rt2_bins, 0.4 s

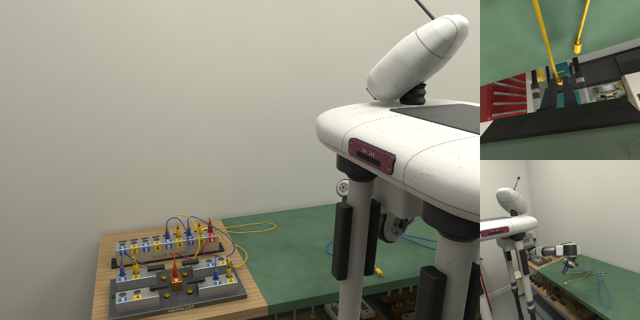R 480 -114 85, -71 8 -70, -12 -99 1, 13. Base. Camera -588 589 774, 93 -24 -29, -26 -97 -2

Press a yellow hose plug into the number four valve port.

0 156 173 172 125 91 132 255 128 128 128
